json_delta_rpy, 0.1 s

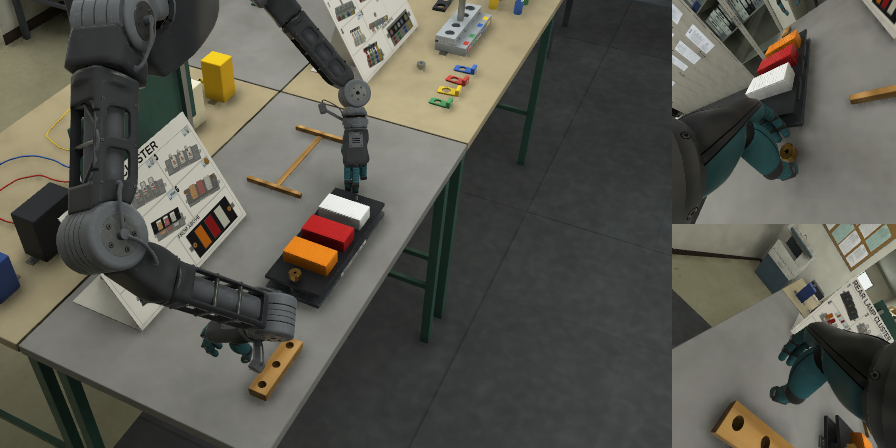R 185 -332 82, -4 23 -97, -99 15 8, 44, tips 15 17 124, 24 77 125, 6 77 125, -10 40 66. L 301 303 27, 1 -1 -100, -26 97 -1, 43, tips 15 -17 124, 24 -75 125, 6 -75 125, -10 -40 66. Base. Camera 587 -1222 1280, -15 73 -67, 98 20 0

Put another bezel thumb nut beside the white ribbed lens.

{"left": {"grip": 0.37, "thumb": {"thumb_x": 0.0, "thumb_y": -1.0, "thumb_z": 0.0}, "index": {"index_x": 0.0, "index_y": 1.0, "index_z": 0.0}, "middle": {"middle_x": 0.0, "middle_y": 1.2, "middle_z": 0.0}}}
